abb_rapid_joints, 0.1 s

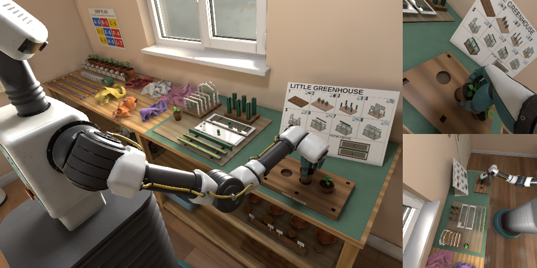R joints 42 24 57 36 -66 -28, 622 -413 841, 0 1 -100, 97 23 0, 43, tips 15 16 124, 22 73 125, 4 74 125, -12 68 122, -27 69 109. Torso joints 354. Base. Camera -109 -630 1555, 57 58 -58, 64 -76 -13
MoveAbsJ [42.5,23.9,57.0,35.5,-66.4,-28.4], vmax, fine, tool0;
g_MoveTo 43.1;
Set_thumb [15.1,15.5,124.2];
Set_index [22.0,73.4,125.5];
Set_middle [3.9,73.9,124.9];
Set_ring [-12.3,67.6,121.8];
Set_little [-27.4,69.4,109.4];
Set_torso [353.5];
Set_base [0.0,0.0,0.0];

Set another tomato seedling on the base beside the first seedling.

MoveAbsJ [42.7,23.9,56.3,35.6,-66.0,-28.7], vmax, fine, tool0;
g_MoveTo 28.3;
Set_thumb [15.5,24.6,123.2];
Set_index [21.8,69.6,125.0];
Set_middle [4.1,69.0,123.5];
Set_ring [-12.4,67.5,121.8];
Set_little [-27.3,69.9,109.4];
Set_base [-0.1,0.0,0.0];
